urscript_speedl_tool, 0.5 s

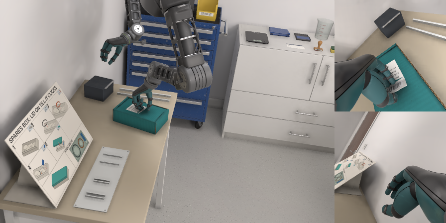R -221 788 1727, -36 80 -48, -59 -59 -55, 23, tips 15 27 125, 24 66 125, 6 66 125, -10 40 66. L -26 936 1558, 19 98 -8, 90 -21 -39, 20, tips 15 -29 124, 23 -63 125, 7 -65 125, -10 -40 66. Base. Camera 1017, 4 52 85, 100 -9 0

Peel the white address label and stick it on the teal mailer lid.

speedl(in_tool([0.000, 0.000, 0.000, 0.00, 0.00, 0.00]), a=5) # right
rq_move(193) # right
set_thumb([0.000, 0.000, 0.000]) # right
set_index([0.000, 0.000, 0.000]) # right
set_middle([0.000, 0.000, 0.000]) # right
set_ring([0.000, 0.000, 0.000]) # right
speedl(in_tool([0.000, 0.015, -0.001, 0.05, 0.00, 0.01]), a=5) # left
rq_move(137) # left
set_thumb([-0.001, 0.020, 0.001]) # left
set_index([-0.001, -0.027, -0.002]) # left
set_middle([0.000, -0.024, -0.001]) # left
set_ring([0.000, 0.000, 0.000]) # left
set_base([0.000, 0.000, 0.000])
